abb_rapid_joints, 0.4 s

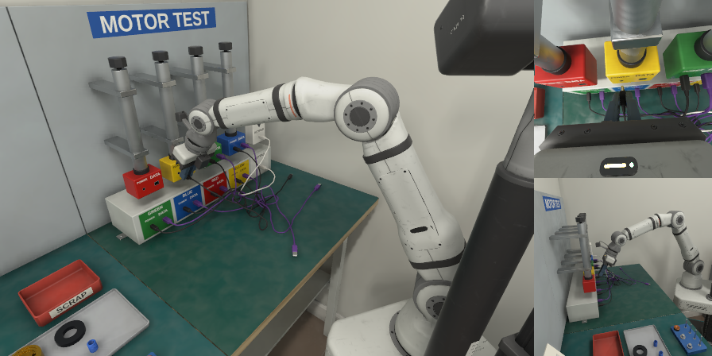R joints -44 26 81 -8 42 15, 573 461 176, 43 29 -86, 55 -84 -1, 11. Torso joints 329. Base. Camera -268 484 616, 83 -26 -49, -30 -95 0
MoveAbsJ [-43.6,26.3,81.0,-7.7,42.2,14.9], vmax, fine, tool0;
g_MoveTo 10.8;
Set_torso [328.6];
Set_base [0.0,0.0,0.0];

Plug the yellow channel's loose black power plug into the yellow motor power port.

MoveAbsJ [-43.5,27.2,79.5,-7.6,42.8,14.7], vmax, fine, tool0;
g_MoveTo 0.0;
Set_base [0.3,0.0,0.0];
